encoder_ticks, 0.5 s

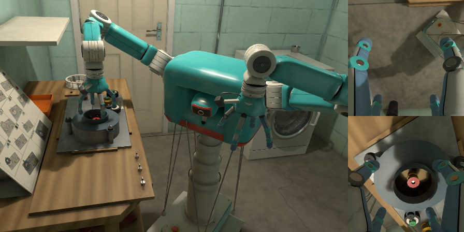R joints 124 73 -106 107 -61 80 -15, 442 -274 136, 1 0 -100, -43 -90 -1, 108, tips 0 -61 123, 61 0 123, 0 61 123, -61 0 123. L joints 105 75 -65 109 -62 105 -27, 394 261 209, 0 0 -100, 0 -100 0, 126, tips 0 73 123, 73 0 123, 0 -73 123, -73 0 123. Torso joints 339. Base. Camera 1054 435 603, -75 -46 -47, -55 83 6
3458,2884,838,3263,1352,2962,1879,108,0,-61,123,61,0,123,0,61,123,-61,0,123,3241,2898,1311,3292,1343,3240,1741,126,0,73,123,73,0,123,0,-73,123,-73,0,123,339,0,0,2048

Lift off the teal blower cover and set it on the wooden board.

3469,2917,813,3284,1345,2958,1880,108,0,-61,123,60,0,123,0,61,123,-62,0,123,3241,2898,1311,3293,1342,3239,1741,126,0,73,123,73,0,123,0,-73,123,-73,0,123,339,0,0,2048
